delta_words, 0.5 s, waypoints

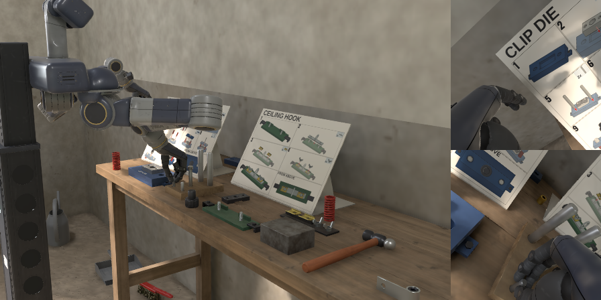R -178 473 1647, 0 100 -1, 82 1 57, 0, tips 15 39 124, 24 56 125, 7 52 125, -10 40 65, -21 39 58. L -366 326 2170, 0 100 0, -82 0 -57, 96, tips 15 12 123, 23 -106 124, 6 -106 125, -10 -40 66, -22 -39 60. Base. Camera 526, 0 22 98, 100 0 0

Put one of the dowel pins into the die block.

R left 8 up 52 away 15 tipaway 0 close 1t501509498i498494498m500498499r500500495l500501496 L right 0t500500500i500500500r500500501l500500500 B500500500
